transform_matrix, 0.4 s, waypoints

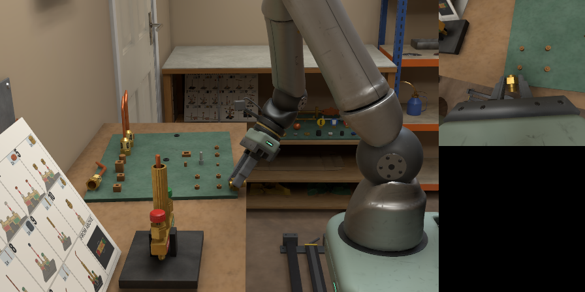R 324 -197 32, 54 32 -78, 28 -94 -20, 27. Base. Camera 291 985 549, 5 -94 -35, -100 -5 -2
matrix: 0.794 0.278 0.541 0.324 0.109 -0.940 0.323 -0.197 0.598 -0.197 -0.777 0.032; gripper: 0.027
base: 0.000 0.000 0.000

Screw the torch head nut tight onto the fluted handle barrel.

matrix: 0.809 0.256 0.529 0.325 0.083 -0.940 0.330 -0.191 0.582 -0.223 -0.782 0.060; gripper: 0.000
